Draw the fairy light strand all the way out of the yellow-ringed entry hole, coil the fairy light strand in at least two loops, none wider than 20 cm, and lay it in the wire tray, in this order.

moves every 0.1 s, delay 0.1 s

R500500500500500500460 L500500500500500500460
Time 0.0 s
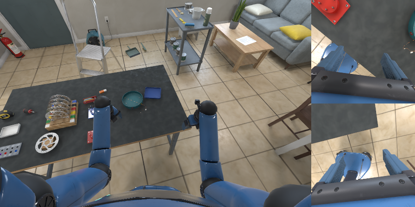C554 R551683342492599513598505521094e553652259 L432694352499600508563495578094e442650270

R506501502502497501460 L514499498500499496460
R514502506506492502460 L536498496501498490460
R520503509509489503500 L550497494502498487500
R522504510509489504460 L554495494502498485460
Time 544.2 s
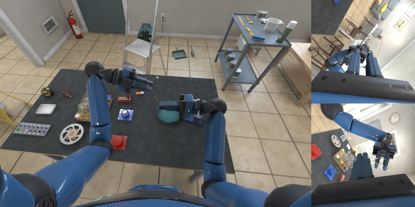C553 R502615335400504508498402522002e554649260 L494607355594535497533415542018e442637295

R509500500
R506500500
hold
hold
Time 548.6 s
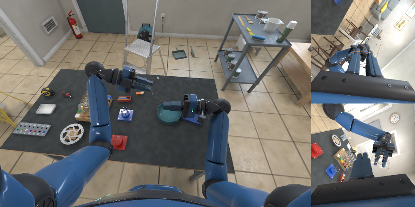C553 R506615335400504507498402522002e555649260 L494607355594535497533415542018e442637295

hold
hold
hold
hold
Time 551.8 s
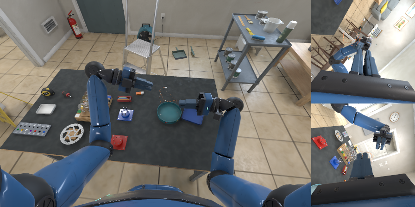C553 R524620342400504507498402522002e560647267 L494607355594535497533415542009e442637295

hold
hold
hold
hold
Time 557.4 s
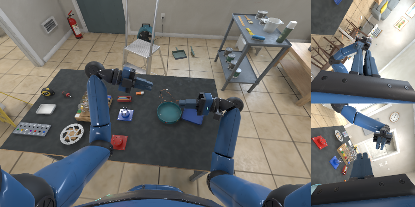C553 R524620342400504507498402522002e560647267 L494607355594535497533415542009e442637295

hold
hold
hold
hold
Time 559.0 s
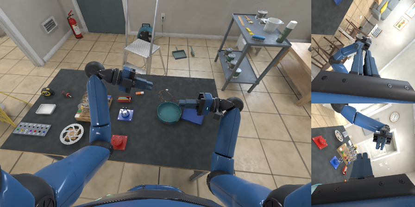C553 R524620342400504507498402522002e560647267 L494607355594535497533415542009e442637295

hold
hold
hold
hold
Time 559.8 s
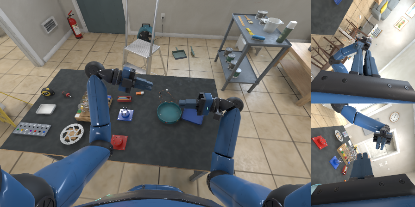C553 R524620342400504507498402522002e560647267 L494607355594535497533415542009e442637295

hold
hold
hold
hold
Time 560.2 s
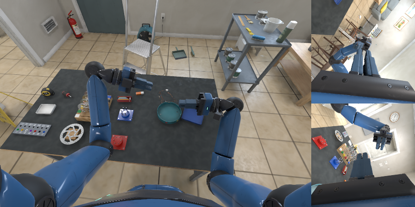C553 R524620342400504507498402522002e560647267 L494607355594535497533415542009e442637295

hold
hold
hold
hold
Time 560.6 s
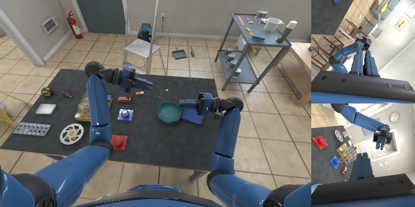C553 R524620342400504507498402522002e560647267 L494607355594535497533415542009e442637295

hold
hold
hold
hold
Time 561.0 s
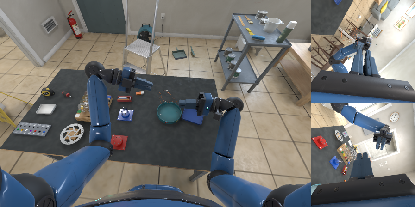C553 R524620342400504507498402522002e560647267 L494607355594535497533415542009e442637295

hold
hold
hold
hold
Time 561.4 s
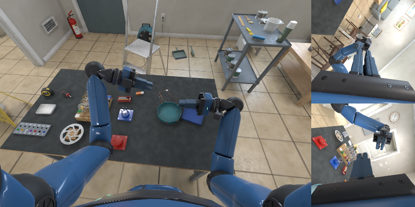C553 R524620342400504507498402522002e560647267 L494607355594535497533415542009e442637295

hold
hold
hold
hold
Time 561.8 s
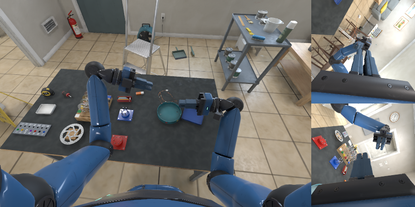C553 R524620342400504507498402522002e560647267 L494607355594535497533415542009e442637295

hold
hold
hold
hold
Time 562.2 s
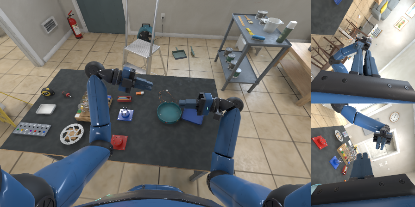C553 R524620342400504507498402522002e560647267 L494607355594535497533415542009e442637295

hold
hold
hold
hold
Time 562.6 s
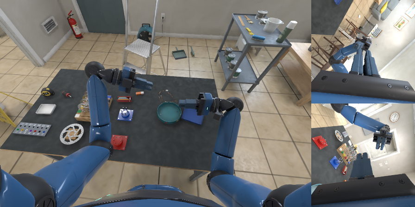C553 R524620342400504507498402522002e560647267 L494607355594535497533415542009e442637295

hold
hold
hold
L500499499479493500507
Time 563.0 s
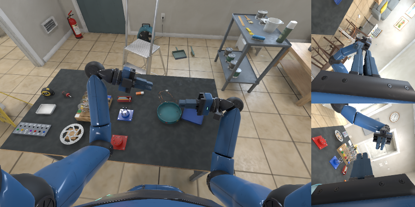C553 R524620342400504507498402522002e560647267 L494607355594535497533415542009e442637295

L500499499458485501500
L500500500451482502500
L500500500450482502500
L500500500450482502500
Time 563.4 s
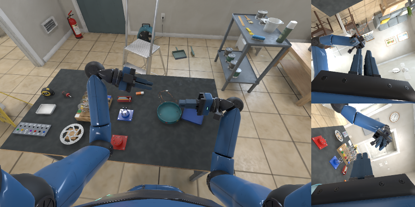C553 R524620342400504507498402522002e560647267 L494607355594534496522447582011e442637295

L500500500450481502500
L500499500450481502500
L500499499450482501500
L500500499450482501500
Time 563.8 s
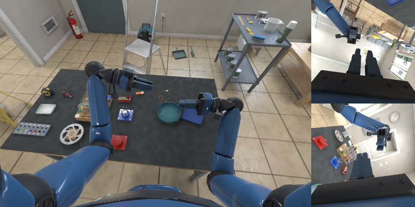C553 R524620342400504507498402522002e560647267 L494607355594535497492530595016e442637295

L500500500450482502500
L500500500450482502500
L500500500450482501500
L500500500450481501500
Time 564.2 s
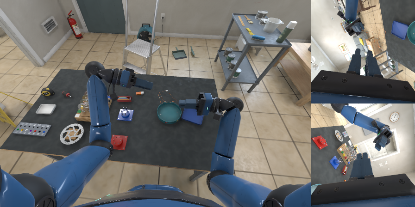C553 R524620342400504507498402522002e560647267 L494607355594534496470585544016e442637295

L500499500454483502500
L500499499471490501500
hold
hold
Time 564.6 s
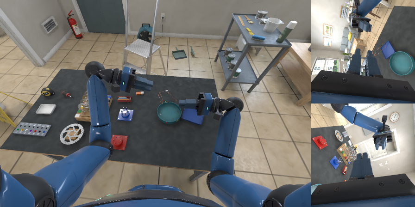C553 R524620342400504507498402522002e560647267 L494607355594534496466593487016e442637295

L500500500500500500500
hold
hold
hold
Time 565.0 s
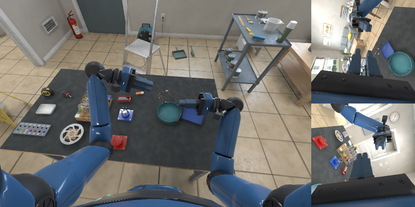C553 R524620342400504507498402522002e560647267 L494607355594534496466593487016e442637295

hold
hold
hold
hold
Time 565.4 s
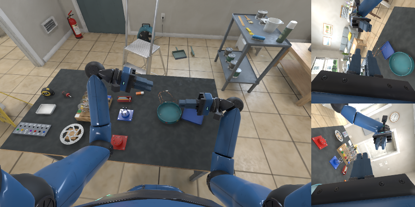C553 R524620342400504507498402522002e560647267 L494607355594534496466593487016e442637295

hold
hold
hold
hold
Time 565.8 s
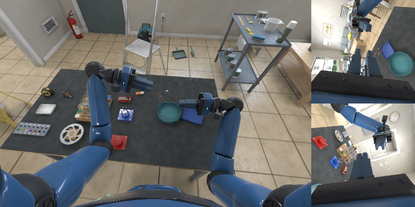C553 R524620342400504507498402522002e560647267 L494607355594534496466593487016e442637295

hold
hold
hold
hold
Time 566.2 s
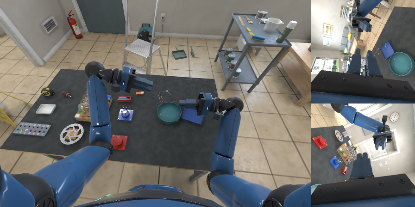C553 R524620342400504507498402522002e560647267 L494607355594534496466593487016e442637295

hold
hold
hold
hold
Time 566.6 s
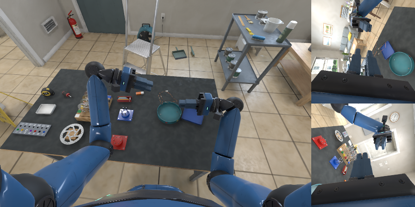C553 R524620342400504507498402522002e560647267 L494607355594534496466593487016e442637295

hold
hold
hold
hold
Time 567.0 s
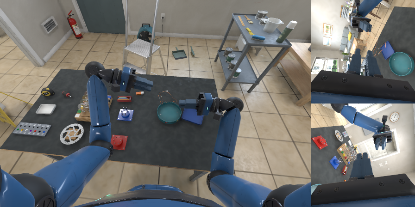C553 R524620342400504507498402522002e560647267 L494607355594534496466593487016e442637295

hold
hold
hold
hold
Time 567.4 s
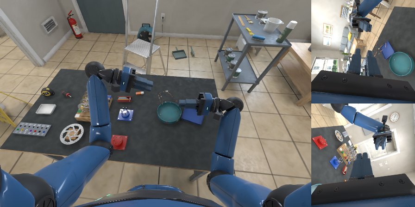C553 R524620342400504507498402522002e560647267 L494607355594534496466593487016e442637295

hold
hold
hold
hold
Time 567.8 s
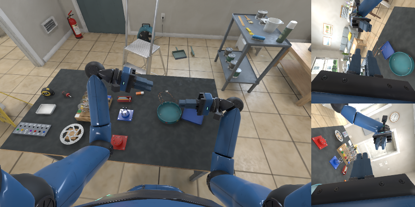C553 R524620342400504507498402522002e560647267 L494607355594534496466593487016e442637295

hold
hold
hold
hold
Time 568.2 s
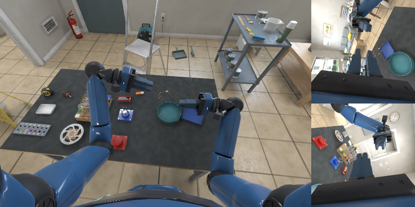C553 R524620342400504507498402522002e560647267 L494607355594534496466593487016e442637295

hold
hold
L508504501
L516509503
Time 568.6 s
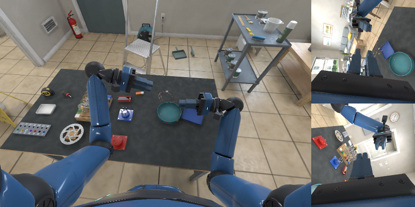C553 R524620342400504507498402522002e560647267 L494607355594534496466593487016e442637295

L520512504
L520511504
L519511503
L518510503
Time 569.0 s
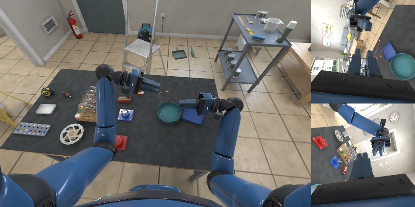C553 R524620342400504507498402522002e560647267 L502611357594534496466593487016e445638294

L516509501
L515507500
L514506499
L513505498
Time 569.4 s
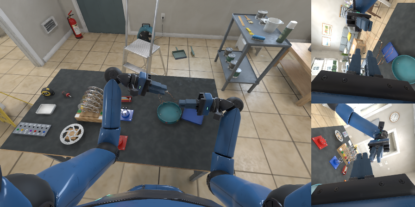C553 R524620342400504507498402522002e560647267 L510616357594534496466593487016e448638292

L511505497
L510504498
L510504498
L509504498
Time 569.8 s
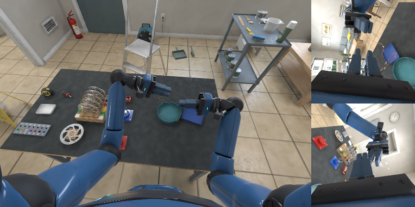C553 R524620342400504507498402522002e560647267 L515618356594534496466593487016e450639291

hold
hold
hold
hold
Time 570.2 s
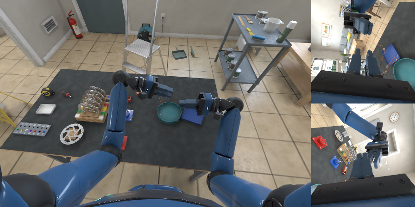C553 R524620342400504507498402522002e560647267 L517619356594534496466593487016e451639290

hold
hold
hold
hold
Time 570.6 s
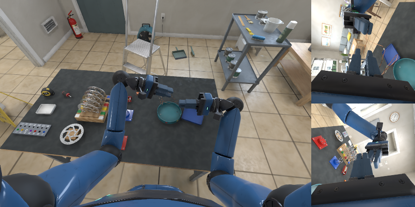C553 R524620342400504507498402522002e560647267 L517619356594534496466593487016e451639290

hold
hold
hold
hold
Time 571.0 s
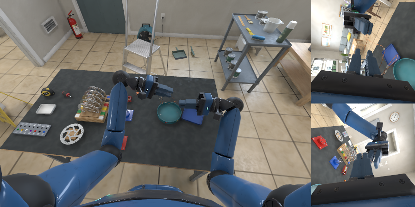C553 R524620342400504507498402522002e560647267 L517619356594534496466593487016e451639290

hold
hold
hold
hold
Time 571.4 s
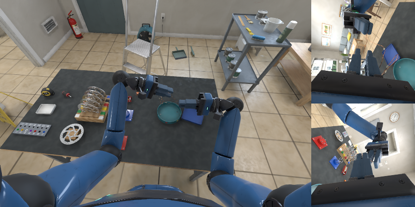C553 R524620342400504507498402522002e560647267 L517619356594534496466593487016e451639290

hold
hold
hold
hold
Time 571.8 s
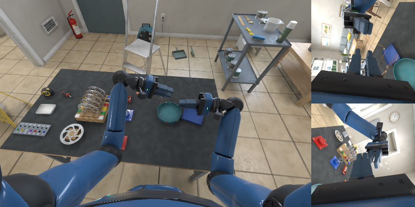C553 R524620342400504507498402522002e560647267 L517619356594534496466593487016e451639290

hold
hold
hold
hold
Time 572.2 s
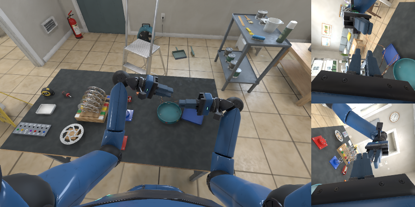C553 R524620342400504507498402522002e560647267 L517619356594534496466593487016e451639290

hold
hold
hold
hold
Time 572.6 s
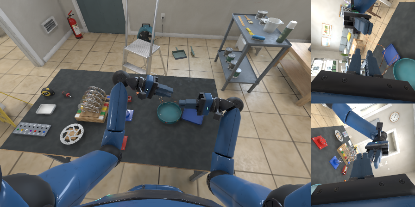C553 R524620342400504507498402522002e560647267 L517619356594534496466593487016e451639290

hold
hold
hold
hold
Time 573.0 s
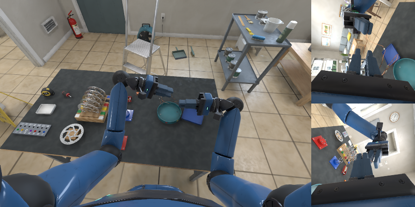C553 R524620342400504507498402522002e560647267 L517619356594534496466593487016e451639290

hold
hold
hold
hold
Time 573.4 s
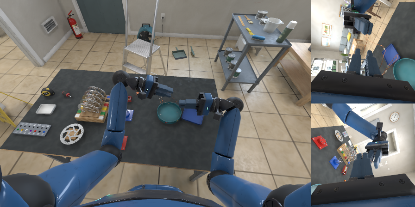C553 R524620342400504507498402522002e560647267 L517619356594534496466593487016e451639290

hold
hold
hold
hold
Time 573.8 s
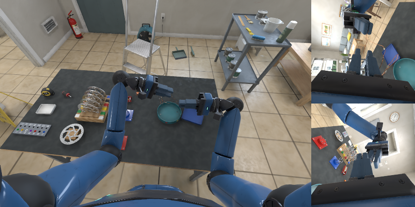C553 R524620342400504507498402522002e560647267 L517619356594534496466593487016e451639290

hold
hold
hold
hold
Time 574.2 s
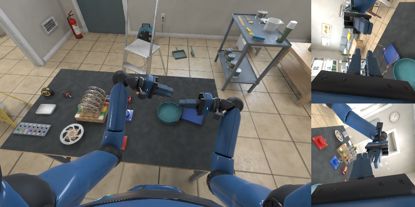C553 R524620342400504507498402522002e560647267 L517619356594534496466593487016e451639290

hold
hold
hold
hold
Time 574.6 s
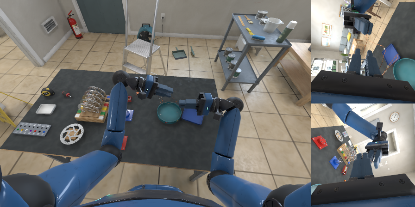C553 R524620342400504507498402522002e560647267 L517619356594534496466593487016e451639290

hold
hold
hold
hold
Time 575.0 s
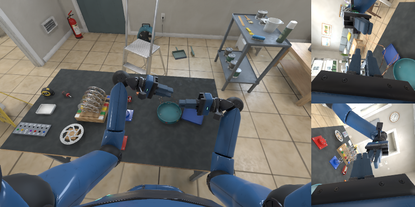C553 R524620342400504507498402522002e560647267 L517619356594534496466593487016e451639290

hold
hold
hold
hold
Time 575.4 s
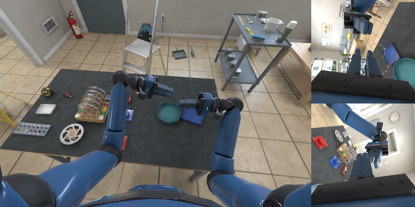C553 R524620342400504507498402522002e560647267 L517619356594534496466593487016e451639290

hold
hold
hold
hold
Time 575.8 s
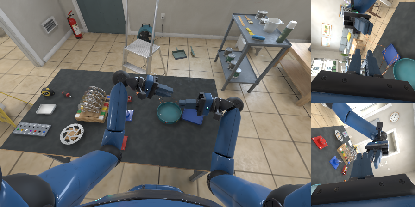C553 R524620342400504507498402522002e560647267 L517619356594534496466593487016e451639290

hold
hold
hold
L501500500500500500484
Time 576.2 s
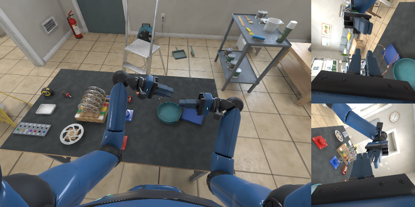C553 R524620342400504507498402522002e560647267 L517619356594534496466593487016e451639290

hold
hold
hold
hold
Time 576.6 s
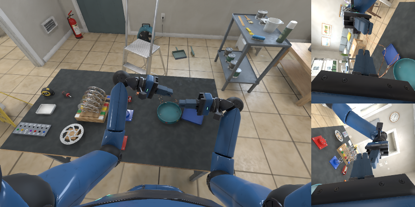C553 R524620342400504507498402522002e560647267 L517619356594534496466593487003e451639290

hold
hold
hold
hold
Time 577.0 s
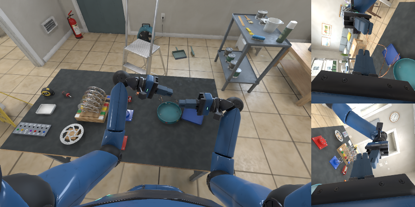C553 R524620342400504507498402522002e560647267 L517619356594534496466593487002e451639290

hold
hold
hold
hold
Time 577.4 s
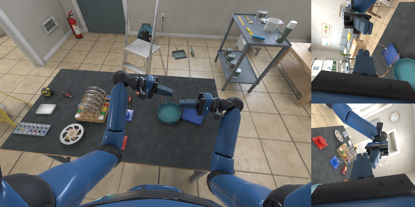C553 R524620342400504507498402522002e560647267 L517619356594534496466593487002e451639290

R500500500500500500522
hold
hold
hold
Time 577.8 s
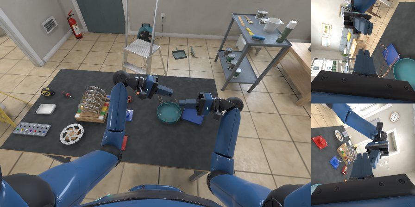C553 R524620342400504507498402522002e560647267 L517619356594534496466593487002e451639290

hold
hold
hold
hold
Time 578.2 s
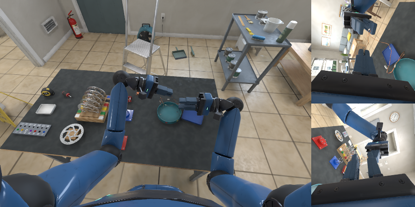C553 R524620342400504507498402522024e560647267 L517619356594534496466593487002e451639290

hold
hold
hold
hold
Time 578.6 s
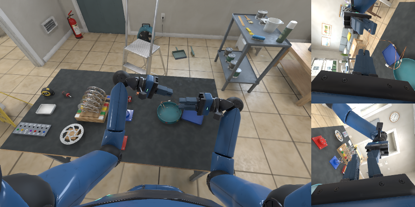C553 R524620342400504507498402522024e560647267 L517619356594534496466593487002e451639290

R505500499497500500500
R514499498492500501500
R519499499487500501500
R517500502484501500500 L500499499
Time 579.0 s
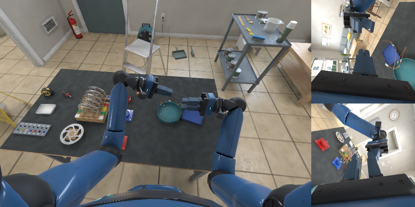C553 R528620342400504507499404530024e561647267 L517619356594534496466593487002e451639290

R511501505484502500500
R506502509484503499500
R503503511484503499500
R501503511484503499500
